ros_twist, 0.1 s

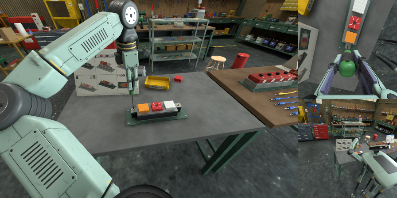R 680 19 222, 2 1 -100, -95 -31 -2, 31. Base. Head -7 40. Camera 240 -10 496, 76 -9 -64, -11 -99 0

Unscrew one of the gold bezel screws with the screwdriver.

twist: {linear: {x: -0.004, y: 0.003, z: 0.001}, angular: {x: 0.01, y: 0.04, z: -2.22}}
gripper: {position: 0.027}
cmd_vel: {linear: {x: 0.000, y: 0.000}, angular: {z: 0.00}}
head: {pan: 0.00, tilt: 0.00}
